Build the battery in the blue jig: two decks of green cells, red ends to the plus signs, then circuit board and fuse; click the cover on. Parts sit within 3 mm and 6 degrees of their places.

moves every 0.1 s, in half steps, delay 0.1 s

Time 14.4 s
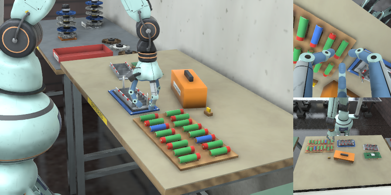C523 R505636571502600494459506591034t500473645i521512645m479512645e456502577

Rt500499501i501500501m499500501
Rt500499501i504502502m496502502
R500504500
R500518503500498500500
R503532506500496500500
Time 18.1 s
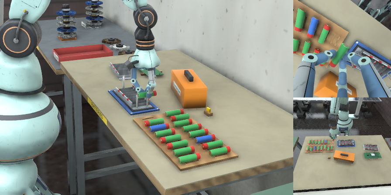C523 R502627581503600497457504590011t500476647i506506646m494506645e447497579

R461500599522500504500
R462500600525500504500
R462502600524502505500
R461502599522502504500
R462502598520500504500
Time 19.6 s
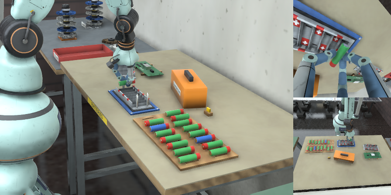C523 R484636628498596528459474587011t500476647i505506646m493506645e449500593

R497514503500498497500
R495522507
R493518504500500497500
R492508500501500499500
R494504497
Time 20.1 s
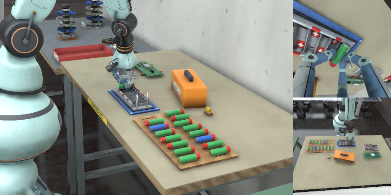C523 R483640630499596528457474587011t500476647i505506646m493506645e451502594

R499506499
R501506504497498508500
R503506506494496514500t500509497i492493495m507495496
R504506502494496511500t500503499i498498499m502498499
R503504500495498507500t500499500i501501500m499501500
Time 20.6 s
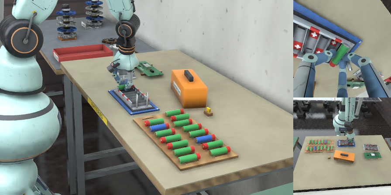C523 R483641630493596525457474587011t500476647i505506646m493506645e453504596

Rt500497500i503502500m497502500
Rt500495500i506503500m494503500
Rt500491499i515507500m487506501
Rt500496499i514506500m488506501
Rt500502499i511504500m490504501
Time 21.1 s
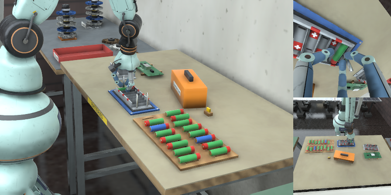C523 R483642630491597524457474587029t500469647i514510646m485510646e454505596

R500494500t500506500
R500480500
R501464499
R503444494i501500500
R506438483
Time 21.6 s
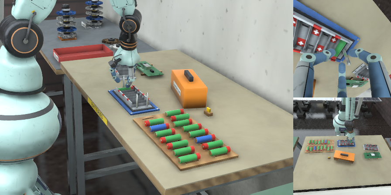C523 R484636629491597524457474587036t500473647i522513646m478513646e451502595

R516456458
R528480433497500500500
R536494415492500497500
R538498408487500495500
R536500407485502495500
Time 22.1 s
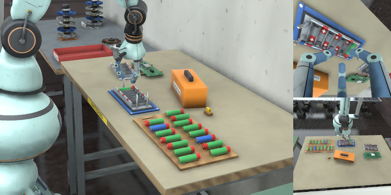C523 R489628616492597522457477587036t500474647i523513646m478513646e446497587

R538500405483502494500
R538500405482502492500
R538502405482500492500
R536502407482500492500
R538500405482502492500
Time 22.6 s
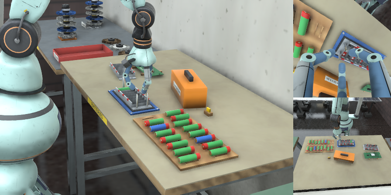C523 R500628587498600506457493590036t500474647i523513646m478513646e448497580

R538502405483502494500
R536510412485500495500
R530528429489500497500
R519542453
R511542476
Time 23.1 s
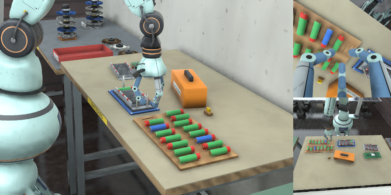C523 R509632564502600495458506591036t500474647i523513646m478513646e454500574

R503534492
R499518499499500499500
R499506501
hold
hold
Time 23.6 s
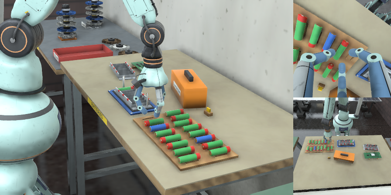C523 R510637563503600494458507591036t500474647i523513646m478513646e460504573

R501514501
R501530504499498499500
R503538503
R501534499t500505500i496498500m504498500
R501522499
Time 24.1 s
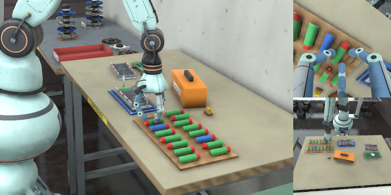C523 R510644563503600494458507590036t500474647i523513646m478513646e463507573

R500508500t500505500i496498500m504498500
R499502501t500505500i496498500m504498500
R497500503t500500499i496498500m504498500
R498500504t500500499i496498500m504498500
R498500504t500500499i496498500m504498500
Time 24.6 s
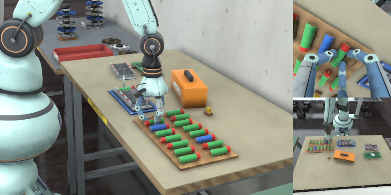C523 R510646563504600494458507590026t500478647i517510646m483510647e465508573

Ri496497500m504498500
Rt500501500i496497500m504498500
Ri496497500m504497500
Ri495497500m504497500
Ri495497500m505497500
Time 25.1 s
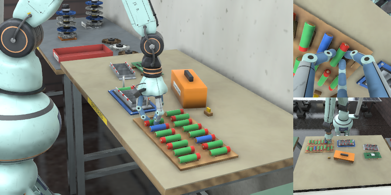C523 R510646563504600494457507590019t500475647i512507647m488507647e465508573

Ri495497499m505497499
R500502500i494496499m506496499
Ri494496499m506496499
Rt500506498i495495497m505496497
Rt500511496i491493493m509493493
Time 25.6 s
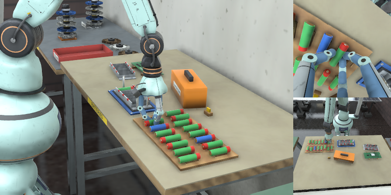C523 R510646564504600494457507590014t500475647i508506648m492506648e465508573

Rt500515494i487490490m513490490
Rm512490491
Rt500513495m511490492
R500500500i489489491
Rm511489491
R500498500
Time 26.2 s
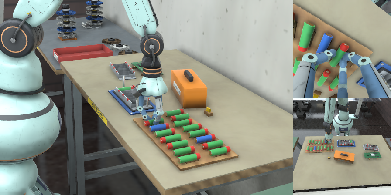C523 R510646564504600494458507590011t500476647i506506647m494506647e465508573

R500484500i490489492m512491491
R500466500i488491491
R500440500
R498420507
R489424529501500501500
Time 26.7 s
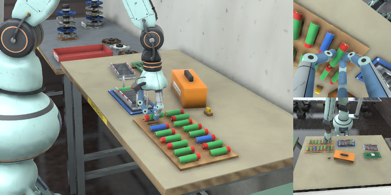C523 R510638564504600494458507590010t500476647i506505646m494505646e460504574

R478444556504500502500
R470470577508500500500
R464490591511500500500
R462498595513500502500
R463500596515500502500
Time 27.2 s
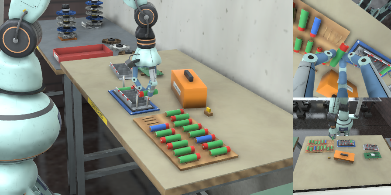C523 R503626580504600499457503590010t500476647i506505646m494505646e446497579

R463502596517500501500
R461502596517500501500
R459500597515500502500
R462500595515500502500
R464502593513500502500
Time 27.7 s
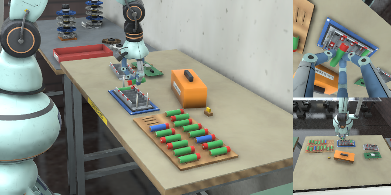C523 R494626604503599511457492590010t500476647i506505646m494505646e441495584

R468508584508500500500
R478528559506500500500
R486546532
R495550513
R500540503
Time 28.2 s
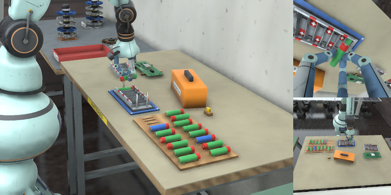C523 R486631625502598518458485589010t500476647i506505646m494505646e443497591

R500522500
hold
hold
R500512503501502499500
R500522503500504497500
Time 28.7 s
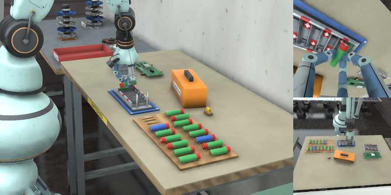C523 R486637625502598519458484589010t500476647i506505646m494505646e448500593

R496518498
R492508497
R494504497
R497506500m512491492
R499506501498498507500
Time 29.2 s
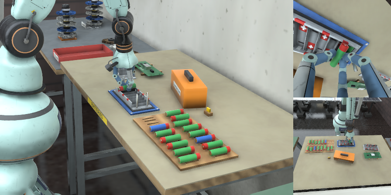C523 R485640626504598519459485590010t500476647i506505646m494505646e450501595

R501504501494498514500t500512495i489491492
R503504500494498514500t500509496i495495495m505495495
R503504500497500508500t500503498i507502499m493502499
R501502499498500504500t500498500i516507501m484507501
Ri517508501m482508501
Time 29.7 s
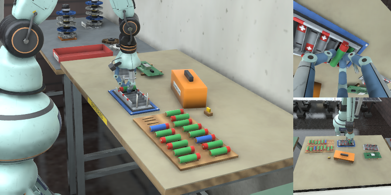C523 R485642626496599515459484590012t500476647i507506645m494506645e453504596

R500498500t500497500i517507501m483507501
Rt500498500i512506501
R501498501i505502501m498501501
R501486501i499500501
R501468501t500501500m503499500
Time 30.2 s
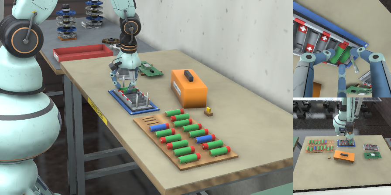C523 R485641626495599515459484590042t500473647i526515646m474514646e453504596

R503446497i497499500
R509436489i498499500
R528452471499500499500
R547476451496500498500
R563494436493500498500
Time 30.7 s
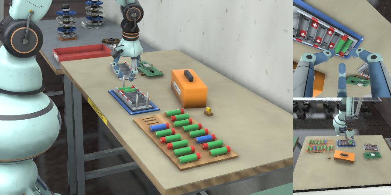C523 R488629623496599515459485590037t500474646i523513647m477513646e445498591

R571500429489500497500
R569500428487500495500
R571500426486500494500
R571502426486500494500
R572502428486500494500
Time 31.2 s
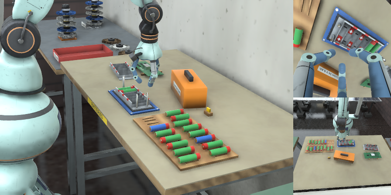C523 R505628606498600507458493591037t500474646i523513647m477513646e452501586

R572502428486500494500
R567506431487500495500
R553522443492500497500
R540540461494500497500
R522544480
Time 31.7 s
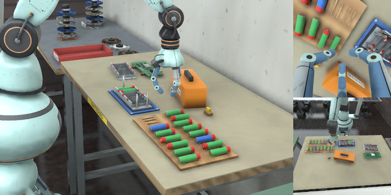C523 R525630585502600496458505591037t500474646i523513647m477513646e462507582

R506538495
R500522500
hold
hold
R500514500
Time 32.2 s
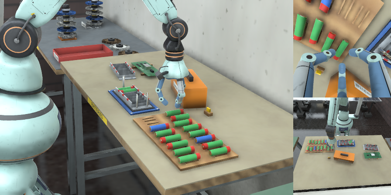C523 R528637582503600494458507591037t500474646i523513647m477513646e468511581

R499530501500498500500
R500538500
R501534499t500505500i495497500m504498500
R500522500
R500508500t500505500i495497500
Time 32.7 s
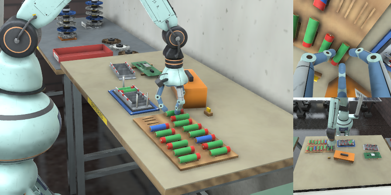C523 R528644582503600494458507590037t500474646i523513647m477513646e472515582

R499502501t500499500i495497500m504498500
Rt500499500i495497500m504498500
R498500504i495497500
R498500504i495497499m504498500
Ri495497499m504498500
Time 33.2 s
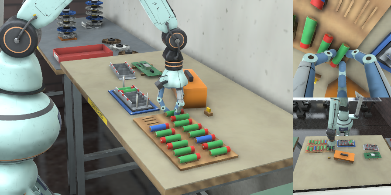C523 R528645582503600494458507590025t500476647i515509647m483510646e472516582

Ri495497499m504498500
Ri496497500m504497500
Ri496497500m504497500
Ri495497500m504497500
Ri495496499m504497500
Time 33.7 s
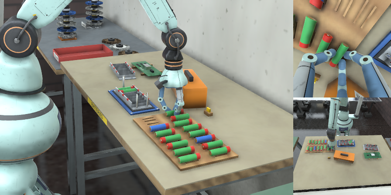C523 R527645583503600494458507590018t500475647i510506647m488507647e472515582

Ri494496499m505497500
Rm505497499
Rm506496499
Rt500505498i495495496m504497497
Rt500510496i490493493m509494494
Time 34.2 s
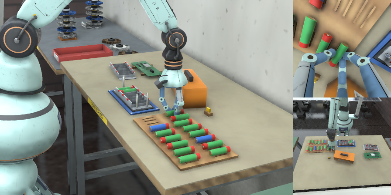C523 R527645583503600494458507590014t500474648i507505648m492506648e472515582

Rt500514494i485490489m513491490
Rm513490491
Ri485489490
hold
R500498500
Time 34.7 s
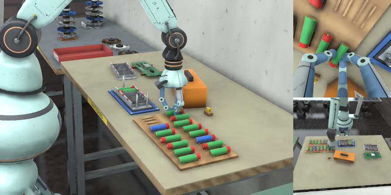C523 R527645583503600494458507590011t500476646i505506647m494506647e472516582

R500486500
R500466500m513491491
R499440501
R494422505
R478424523503500500500
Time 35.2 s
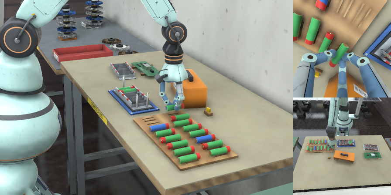C523 R527640583503600494458507590010t500476646i505505647m493505647e468512582

R459444541506500500500
R443468556510500502500
R429490565514500503500
R425498569517500501500
R425500569517500501500
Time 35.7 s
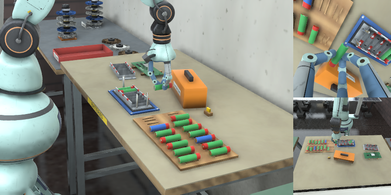C523 R515626595503600501458500591010t500476646i505505647m493505646e454501584

R423500570517500501500
R426500571517500501500
R431502567515500502500
R435506560511500503500
R454526542507500502500
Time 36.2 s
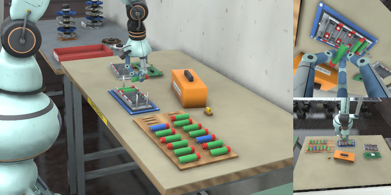C523 R495626614503599516458487590010t500476646i505505647m493505646e443496586

R475548523
R491550508
R499538501
R500522500
hold
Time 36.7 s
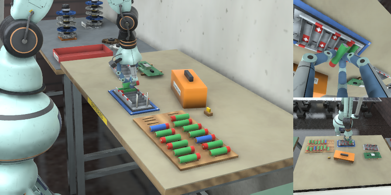C523 R488636620502598519458484589010t500476646i505505647m493505646e448499591

hold
hold
R499510501499498501500
R496520504497496503500
R494516503
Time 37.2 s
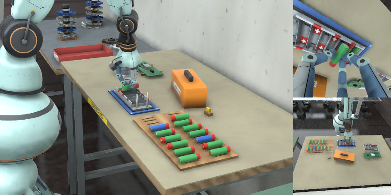C523 R488638620501598518457484589010t500476646i505505647m493505646e449500592

R493508498t500512496i486489489
R494504497
R499506499
R500508500498498507500i487490491
R501506501494498514500t500509497i490493494m510494494
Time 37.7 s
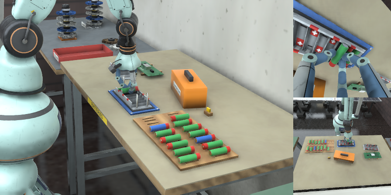C523 R487641621500598517456484589010t500475647i504505647m493504646e451502593

R504504502492498512500t500503499i496498498m504498498
R503502500495498507500t500499500i501501500m499501500
Rt500497500i503502500m497502500
R500502500t500495500i505502500m496502500
Rt500490499i518509500m486508500
